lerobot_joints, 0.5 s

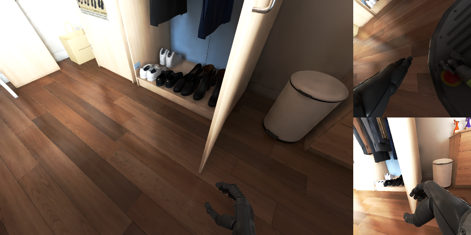R joints 11 29 -38 140 -45 -60 109, 466 -112 419, 61 49 -62, 74 -63 23, 47, tips 15 16 124, 21 78 125, 4 78 125, -12 78 122, -27 81 109. L joints -40 12 3 122 -3 -35 10, 113 285 170, -33 12 -94, -94 1 34, 30, tips 55 -104 75, 27 -144 97, 5 -154 102, -18 -145 97, -40 -123 85. Torso joints 8. Base. Head 0 18. Camera 344 -1 903, 66 0 -75, 0 -100 0
{"right_j1.pos": 10.7, "right_j2.pos": 28.9, "right_j3.pos": -38.5, "right_j4.pos": 140.0, "right_j5.pos": -44.6, "right_j6.pos": -59.7, "right_j7.pos": 109.0, "right_grip.pos": 49, "right_thumb_x.pos": 14.7, "right_thumb_y.pos": 15.7, "right_thumb_z.pos": 124.2, "right_index_x.pos": 21.1, "right_index_y.pos": 78.0, "right_index_z.pos": 125.5, "right_middle_x.pos": 3.8, "right_middle_y.pos": 78.3, "right_middle_z.pos": 125.2, "right_ring_x.pos": -12.2, "right_ring_y.pos": 78.4, "right_ring_z.pos": 121.8, "right_little_x.pos": -27.5, "right_little_y.pos": 80.5, "right_little_z.pos": 109.3, "left_j1.pos": -40.1, "left_j2.pos": 12.2, "left_j3.pos": 3.0, "left_j4.pos": 121.8, "left_j5.pos": -3.2, "left_j6.pos": -34.9, "left_j7.pos": 10.1, "left_grip.pos": 31, "left_thumb_x.pos": 55.4, "left_thumb_y.pos": -103.8, "left_thumb_z.pos": 74.7, "left_index_x.pos": 27.0, "left_index_y.pos": -143.6, "left_index_z.pos": 96.8, "left_middle_x.pos": 4.5, "left_middle_y.pos": -153.8, "left_middle_z.pos": 101.5, "left_ring_x.pos": -17.9, "left_ring_y.pos": -144.7, "left_ring_z.pos": 96.9, "left_little_x.pos": -39.5, "left_little_y.pos": -122.6, "left_little_z.pos": 84.7, "t1.pos": 7.7, "forward.pos": 0.0, "left.pos": 0.0, "turn_left.pos": 0.0, "pan.pos": -0.1, "tilt.pos": 18.1}

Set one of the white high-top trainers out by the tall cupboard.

{"right_j1.pos": 10.7, "right_j2.pos": 28.9, "right_j3.pos": -38.5, "right_j4.pos": 140.0, "right_j5.pos": -44.6, "right_j6.pos": -59.7, "right_j7.pos": 109.0, "right_grip.pos": 50, "right_thumb_x.pos": 14.8, "right_thumb_y.pos": 15.5, "right_thumb_z.pos": 124.3, "right_index_x.pos": 21.1, "right_index_y.pos": 78.2, "right_index_z.pos": 125.5, "right_middle_x.pos": 3.8, "right_middle_y.pos": 77.9, "right_middle_z.pos": 125.2, "right_ring_x.pos": -12.2, "right_ring_y.pos": 78.6, "right_ring_z.pos": 121.8, "right_little_x.pos": -27.4, "right_little_y.pos": 80.3, "right_little_z.pos": 109.3, "left_j1.pos": -40.1, "left_j2.pos": 12.2, "left_j3.pos": 3.0, "left_j4.pos": 121.8, "left_j5.pos": -3.2, "left_j6.pos": -34.9, "left_j7.pos": 10.1, "left_grip.pos": 31, "left_thumb_x.pos": 55.5, "left_thumb_y.pos": -104.2, "left_thumb_z.pos": 75.0, "left_index_x.pos": 26.9, "left_index_y.pos": -143.6, "left_index_z.pos": 96.8, "left_middle_x.pos": 3.9, "left_middle_y.pos": -153.1, "left_middle_z.pos": 102.0, "left_ring_x.pos": -18.2, "left_ring_y.pos": -145.5, "left_ring_z.pos": 97.1, "left_little_x.pos": -39.5, "left_little_y.pos": -122.6, "left_little_z.pos": 84.7, "t1.pos": 7.7, "forward.pos": 87.7, "left.pos": 118.3, "turn_left.pos": 5.0, "pan.pos": -0.1, "tilt.pos": 18.1}
